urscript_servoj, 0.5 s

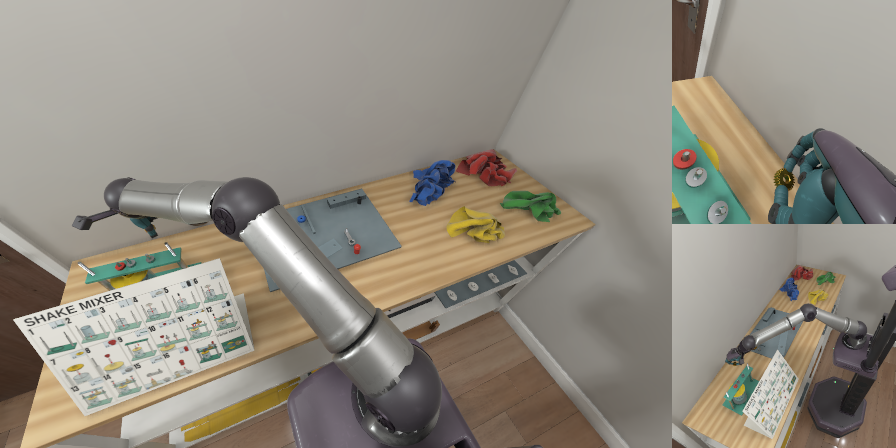R joints -27 62 23 48 -45 42 40, 680 428 226, 0 0 -100, 95 30 0, 8, tips 18 30 106, 18 62 108, 6 45 63, -10 43 56, -22 42 50. Torso joints 810. Base. Camera 16 127 833, 61 -25 -75, -37 -93 0
servoj([-0.4752, 1.0741, 0.3974, 0.8321, -0.7790, 0.7353, 0.7041])
rq_move(233)
set_thumb([0.018, 0.030, 0.106])
set_index([0.018, 0.062, 0.108])
set_middle([0.006, 0.045, 0.063])
set_ring([-0.010, 0.043, 0.056])
set_little([-0.022, 0.042, 0.050])
set_torso([0.810])
set_base([0.000, 0.000, 0.0000])

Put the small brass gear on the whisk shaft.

servoj([-0.6844, 1.2262, 0.3504, 0.5815, -0.7950, 0.8542, 0.8043])
rq_move(255)
set_thumb([0.018, 0.035, 0.104])
set_index([0.019, 0.056, 0.105])
set_middle([0.006, 0.044, 0.063])
set_little([-0.021, 0.041, 0.051])
